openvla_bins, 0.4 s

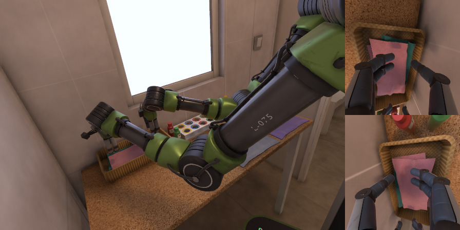R -106 67 801, -2 75 67, 54 57 -62, 34, tips 0 -26 146, 12 25 147, -12 25 146. L -268 133 721, -3 75 66, -54 -57 62, 34, tips 0 26 145, 12 -25 146, -12 -25 147. Base. Camera 517, -13 -88 -45

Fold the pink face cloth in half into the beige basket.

128 138 130 117 144 129 68 128 128 128 128 128 128 128 128 128 128 128 128 128 128 128 69 128 128 128 128 128 128 128 128 128 128 128 128
